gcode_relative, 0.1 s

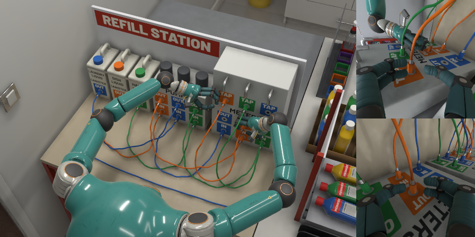R 649 -189 146, 21 61 -76, -3 78 62, 32, tips 0 -27 130, 12 23 130, -12 23 130. L 648 -69 255, 17 -90 -41, -3 41 -91, 30, tips 0 24 129, 12 -23 130, -12 -23 130. Base. Camera -496 -469 1623, 57 29 -77, 41 -91 -3

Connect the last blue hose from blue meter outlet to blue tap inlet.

T1 G91 G1 X-11.1 Y-0.4 Z10.5 A-2.0 B-1.5 C-1.9 S30.4
T2 G91 G1 X-11.7 Y13.8 Z-0.3 A0.4 B0.4 C0.8 S29.5
